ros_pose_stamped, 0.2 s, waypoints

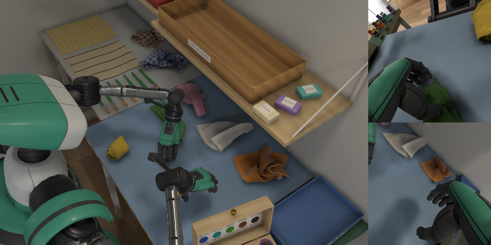R 441 -208 129, 1 0 -100, 99 11 1, 60, tips 15 9 124, 21 84 125, 4 84 125, -13 85 121, -27 87 109. L 497 52 19, 6 5 -100, 76 64 8, 58, tips 15 -11 124, 21 -83 125, 4 -84 125, -13 -84 122, -28 -86 109. Base. Camera 79 -652 1092, 38 54 -75, 82 -57 1
right_pose: {position: {x: 0.4412, y: -0.2080, z: 0.1287}, orientation: {x: 0.666, y: 0.746, z: 0.001, w: 0.003}}
right_gripper: {position: 0.0599}
right_thumb: {thumb_x: 0.0152, thumb_y: 0.0094, thumb_z: 0.1243}
right_index: {index_x: 0.0210, index_y: 0.0842, index_z: 0.1252}
right_middle: {middle_x: 0.0040, middle_y: 0.0844, middle_z: 0.1251}
right_ring: {ring_x: -0.0129, ring_y: 0.0845, ring_z: 0.1212}
right_little: {little_x: -0.0272, little_y: 0.0872, little_z: 0.1092}
left_pose: {position: {x: 0.4970, y: 0.0521, z: 0.0188}, orientation: {x: 0.421, y: 0.906, z: 0.036, w: 0.016}}
left_gripper: {position: 0.0576}
left_thumb: {thumb_x: 0.0145, thumb_y: -0.0106, thumb_z: 0.1242}
left_index: {index_x: 0.0208, index_y: -0.0829, index_z: 0.1251}
left_middle: {middle_x: 0.0038, middle_y: -0.0836, middle_z: 0.1253}
left_ring: {ring_x: -0.0127, ring_y: -0.0837, ring_z: 0.1217}
left_little: {little_x: -0.0276, little_y: -0.0858, little_z: 0.1091}
base: {forward: 0.0000, left: 0.0000, turn_left: 0.000}

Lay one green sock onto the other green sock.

right_pose: {position: {x: 0.4411, y: -0.2079, z: 0.1287}, orientation: {x: 0.666, y: 0.746, z: 0.001, w: 0.003}}
right_gripper: {position: 0.0598}
right_index: {index_x: 0.0209, index_y: 0.0839, index_z: 0.1251}
right_middle: {middle_x: 0.0040, middle_y: 0.0848, middle_z: 0.1251}
left_pose: {position: {x: 0.4975, y: 0.0525, z: 0.0174}, orientation: {x: 0.421, y: 0.906, z: 0.036, w: 0.016}}
left_gripper: {position: 0.0573}
left_thumb: {thumb_x: 0.0147, thumb_y: -0.0104, thumb_z: 0.1242}
left_index: {index_x: 0.0208, index_y: -0.0831, index_z: 0.1251}
left_middle: {middle_x: 0.0038, middle_y: -0.0827, middle_z: 0.1253}
left_ring: {ring_x: -0.0127, ring_y: -0.0839, ring_z: 0.1217}
left_little: {little_x: -0.0276, little_y: -0.0848, little_z: 0.1091}
base: {forward: -0.0002, left: 0.0002, turn_left: 0.000}
